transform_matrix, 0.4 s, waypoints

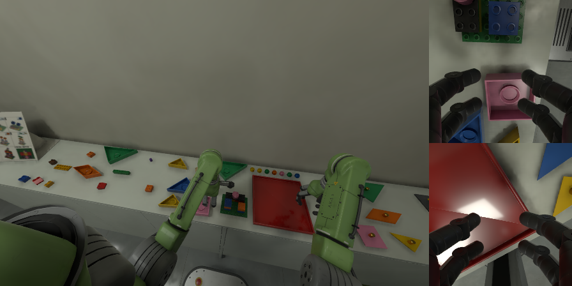R 439 -328 114, 0 0 -100, -53 -85 0, 42, tips 18 -29 147, 18 29 146, -18 29 147, -18 -29 147. L 409 83 86, 0 0 -100, -100 -2 0, 43, tips 19 30 146, 18 -30 146, -18 -29 146, -18 29 146. Base. Camera 113 14 720, 71 13 -70, 18 -98 0
right matrix: 0.850 -0.526 -0.004 0.439 -0.526 -0.850 0.004 -0.328 -0.005 -0.002 -1.000 0.114; gripper: 0.042; thumb: 0.018 -0.029 0.147; index: 0.018 0.029 0.146; middle: -0.018 0.029 0.147; ring: -0.018 -0.029 0.147
left matrix: 0.023 -1.000 0.001 0.409 -1.000 -0.023 0.000 0.083 0.000 -0.001 -1.000 0.086; gripper: 0.043; thumb: 0.019 0.030 0.146; index: 0.018 -0.030 0.146; middle: -0.018 -0.029 0.146; ring: -0.018 0.029 0.146
base: 0.000 0.000 0.000

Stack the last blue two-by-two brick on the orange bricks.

right matrix: 0.850 -0.526 -0.004 0.439 -0.526 -0.850 0.005 -0.328 -0.006 -0.002 -1.000 0.113; index: 0.018 0.029 0.147
left matrix: 0.023 -1.000 0.001 0.409 -1.000 -0.023 0.001 0.082 -0.001 -0.001 -1.000 0.086; index: 0.018 -0.030 0.147; ring: -0.018 0.028 0.146
base: -0.001 0.013 0.000
